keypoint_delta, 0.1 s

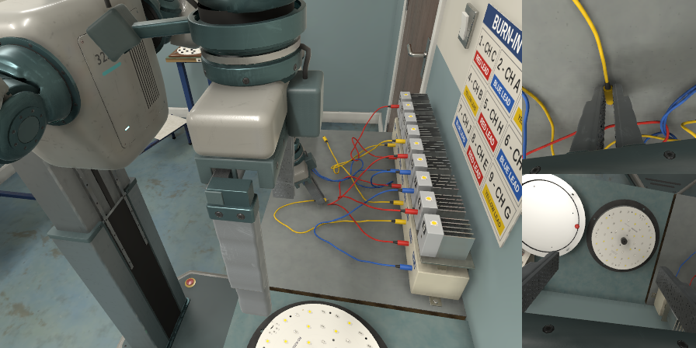R -13 247 214, 0 100 0, 21 0 98, 128. L 112 704 747, 42 91 -1, 3 0 100, 11. Base. Camera 720, -6 62 78, 100 9 0

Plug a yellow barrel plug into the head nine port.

R500500500 L502472497499501487499501509
